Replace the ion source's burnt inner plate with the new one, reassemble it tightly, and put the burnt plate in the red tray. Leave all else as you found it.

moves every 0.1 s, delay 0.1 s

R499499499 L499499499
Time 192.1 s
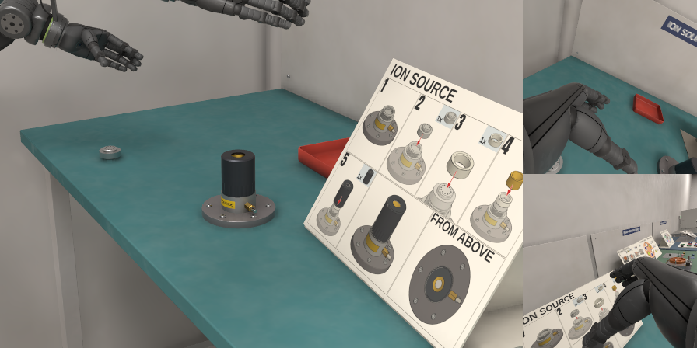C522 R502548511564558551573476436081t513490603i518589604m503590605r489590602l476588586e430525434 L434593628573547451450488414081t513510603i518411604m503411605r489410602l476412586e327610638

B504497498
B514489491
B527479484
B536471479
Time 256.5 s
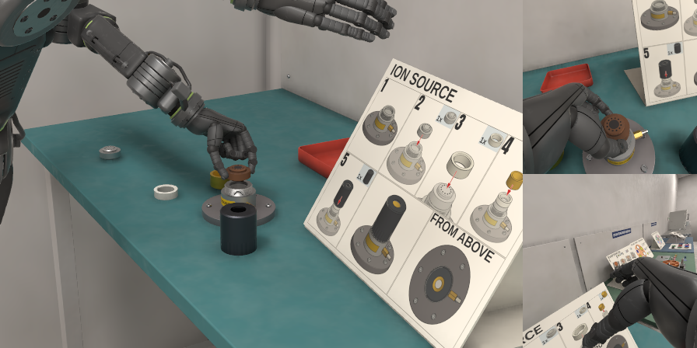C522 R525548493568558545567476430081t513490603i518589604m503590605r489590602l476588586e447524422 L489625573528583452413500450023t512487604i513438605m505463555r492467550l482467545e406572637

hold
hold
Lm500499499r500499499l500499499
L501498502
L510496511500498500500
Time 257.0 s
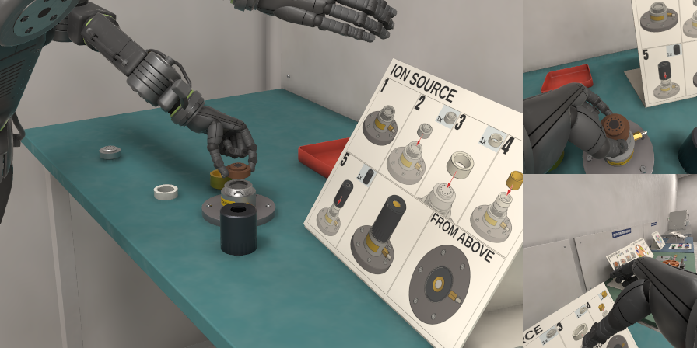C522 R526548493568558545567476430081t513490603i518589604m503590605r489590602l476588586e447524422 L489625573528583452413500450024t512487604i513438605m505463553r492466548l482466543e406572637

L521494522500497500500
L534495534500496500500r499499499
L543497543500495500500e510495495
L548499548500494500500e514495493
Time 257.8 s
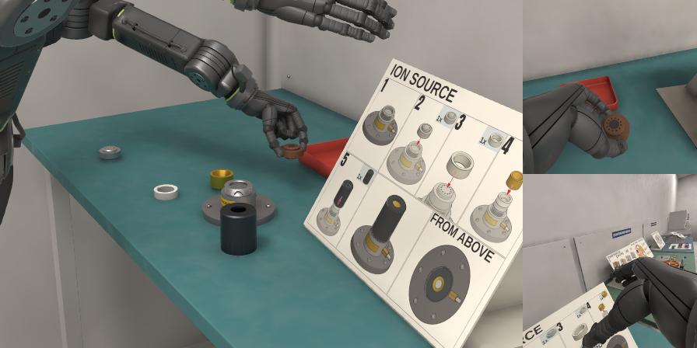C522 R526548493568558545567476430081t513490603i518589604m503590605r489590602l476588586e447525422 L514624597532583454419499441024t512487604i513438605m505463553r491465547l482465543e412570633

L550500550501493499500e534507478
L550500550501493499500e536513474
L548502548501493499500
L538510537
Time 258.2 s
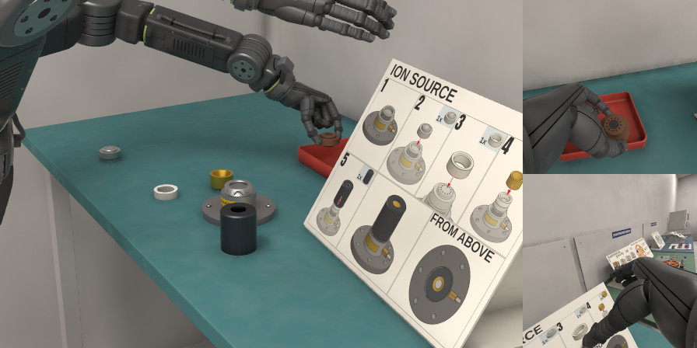C522 R526548493568558545567476430081t513490603i518589604m503590605r489590602l476588586e447524422 L532625614535583457423499436024t512487604i513438605m505463553r491465547l482465543e423571627

L525518525501496499500
L512517513
L504510506
hold
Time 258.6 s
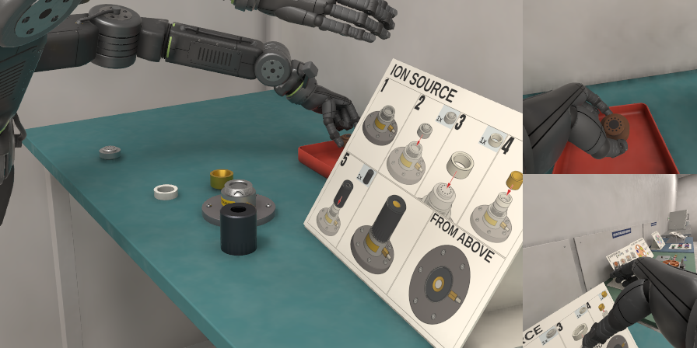C522 R526548493568558545567476430081t513490603i518589604m503590605r489590602l476588586e447525422 L540630623537583458426500433024t512487604i513438605m505463553r491465547l482465543e432580619

hold
hold
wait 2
L498499499
hold
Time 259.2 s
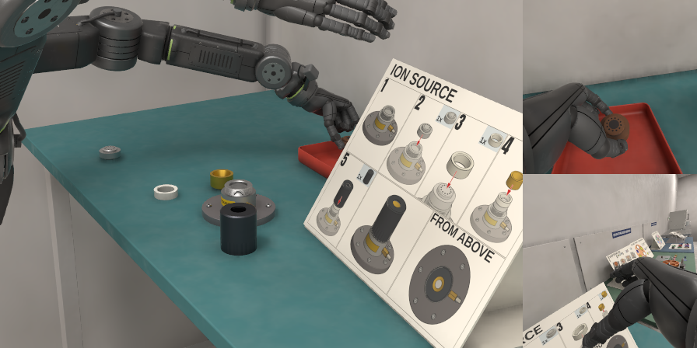C522 R526548493568558545567476430081t513490603i518589604m503590605r489590602l476588586e447525422 L541630623538583459426500433024t512487604i513438605m505463553r491465547l482465543e433580618

hold
L498499499
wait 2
L498498499
hold
L498504499
L498514499
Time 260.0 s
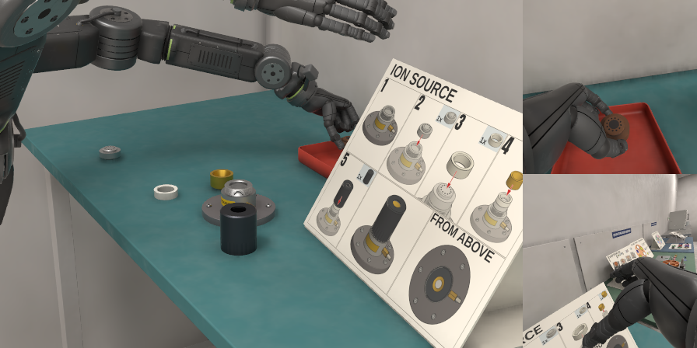C522 R526548493568558545567476430081t513490603i518589604m503590605r489590602l476588586e447525422 L541631623538583459426500433024t512487604i513438605m505463553r491465547l482465543e433580618

L498522499499500500500
L498524499
L498519500
L498514500
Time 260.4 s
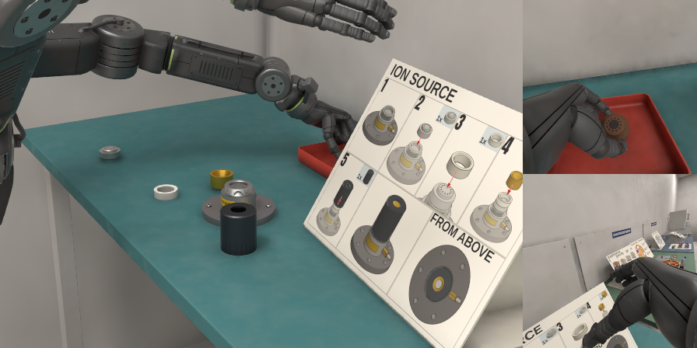C522 R526548493568558545567476430081t513490603i518589604m503590605r489590602l476588586e447525422 L541637623537583458426499433024t512487604i513438605m505463553r491465547l482465543e433584617

L498509500
hold
hold
hold
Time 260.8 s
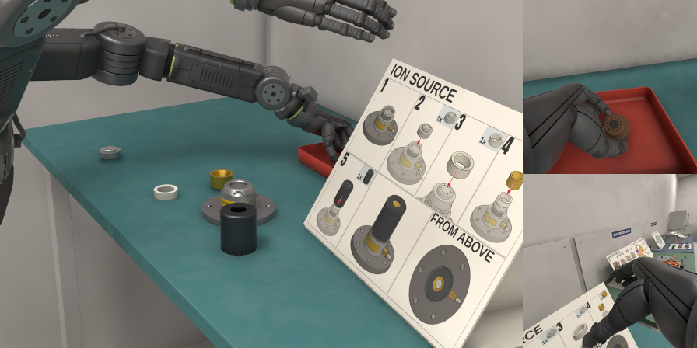C522 R525548493568558545567476430081t513490603i518589604m503590605r489590602l476588586e447525422 L540641623538583458426500433024t512487604i513438605m505463553r491465547l482465543e434587616

Lt502485498i502514497r500499500
Lt501495500i501505500
L498498499t500501500i500499500r500501500
L498495499t500501500r500501500
L497481499t500502500i500499500
L492467501t500502500i500498500e492475512
L474466504501498500500t500505500i500493500m500500501r500500501l500500501e476465528
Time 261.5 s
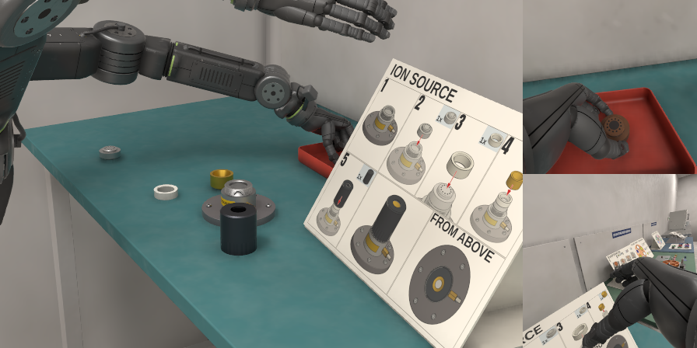C522 R526548493568558545567476430081t513490603i518589604m503590605r489590602l476588586e447525422 L540639623538583458426500433027t513489604i513436605m505463553r491465547l482465543e433586617

L453476507500496500500t500509500i500489500m500501505l501502502e460461538
L437489509500495500500t500506500m500500505r500501505l500502504e446470543
L429497510499495500500m500500505r500501504l500501503
L428500509499495501500m500500505
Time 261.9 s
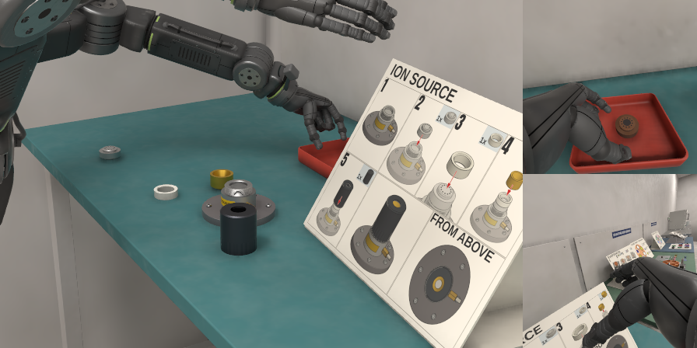C522 R526548493568558545567476430081t513490603i518589604m503590605r489590602l476588586e447524422 L529630625540583461429501430039t513497605i513426606m505463557r491466549l482467545e422574628

L429501509499495501500i500499500r500500502l501500501
L429500509499495501500l501500501
L429500509500495500500r500500502l500500501e435502519
L429500509500495500500m500500501r500500502l500500501
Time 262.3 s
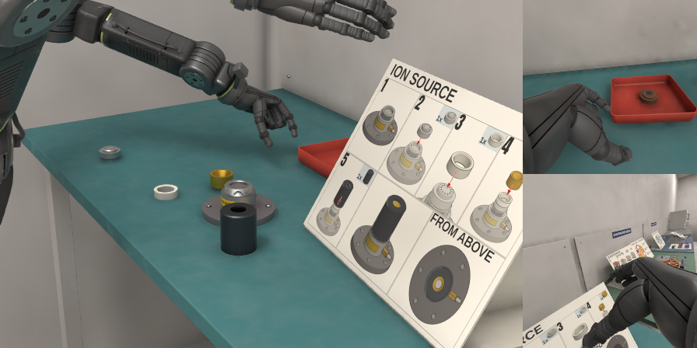C522 R525548493568558545567476430081t513490603i518589604m503590605r489590602l476588586e447525422 L506630628542583463434500425041t513497604i513425606m505463562r492466553l482467547e400573639

L429501509500495501500l500500501
L430501510499495501500l500500501
L430501510499494501500r500500501l500500501
L430501510499494501500l500500501
